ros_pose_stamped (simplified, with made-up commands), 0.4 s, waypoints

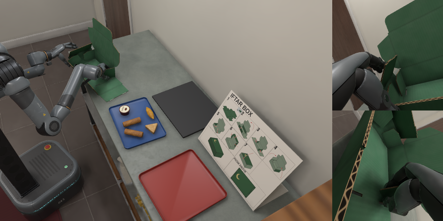R 557 -184 19, 48 -8 -87, 47 86 18, 0, tips 13 40 121, 24 53 122, 6 57 123, -14 60 121. L 494 54 86, 65 -19 -74, -76 -21 -62, 96, tips 16 14 121, 28 -100 125, 6 -107 125, -18 -107 121. Base. Camera -158 -1345 1128, 50 47 -73, 69 -73 0
right_pose: {position: {x: 0.5575, y: -0.1837, z: 0.0194}, orientation: {x: 0.262, y: 0.931, z: 0.026, w: 0.253}}
right_gripper: {position: 0.0000}
right_thumb: {thumb_x: 0.0131, thumb_y: 0.0399, thumb_z: 0.1214}
right_index: {index_x: 0.0240, index_y: 0.0526, index_z: 0.1224}
right_middle: {middle_x: 0.0056, middle_y: 0.0571, middle_z: 0.1232}
right_ring: {ring_x: -0.0137, ring_y: 0.0595, ring_z: 0.1215}
left_pose: {position: {x: 0.4940, y: 0.0535, z: 0.0856}, orientation: {x: -0.703, y: 0.611, z: -0.331, w: 0.151}}
left_gripper: {position: 0.0960}
left_thumb: {thumb_x: 0.0163, thumb_y: 0.0141, thumb_z: 0.1214}
left_index: {index_x: 0.0285, index_y: -0.1003, index_z: 0.1248}
left_middle: {middle_x: 0.0056, middle_y: -0.1074, middle_z: 0.1247}
left_ring: {ring_x: -0.0180, ring_y: -0.1066, ring_z: 0.1211}
base: {forward: 0.0000, left: 0.0000, turn_left: 0.000}

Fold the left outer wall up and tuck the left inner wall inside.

right_pose: {position: {x: 0.5546, y: -0.1827, z: 0.0052}, orientation: {x: 0.261, y: 0.934, z: 0.023, w: 0.241}}
right_thumb: {thumb_x: 0.0185, thumb_y: 0.0513, thumb_z: 0.1173}
right_index: {index_x: 0.0240, index_y: 0.0477, index_z: 0.1207}
right_middle: {middle_x: 0.0056, middle_y: 0.0559, middle_z: 0.1227}
right_ring: {ring_x: -0.0137, ring_y: 0.0566, ring_z: 0.1200}
left_pose: {position: {x: 0.5085, y: 0.0347, z: 0.0868}, orientation: {x: -0.641, y: 0.698, z: -0.256, w: 0.192}}
left_thumb: {thumb_x: 0.0171, thumb_y: 0.0125, thumb_z: 0.1222}
left_index: {index_x: 0.0282, index_y: -0.0933, index_z: 0.1265}
left_middle: {middle_x: 0.0056, middle_y: -0.1075, middle_z: 0.1247}
left_ring: {ring_x: -0.0180, ring_y: -0.1065, ring_z: 0.1211}
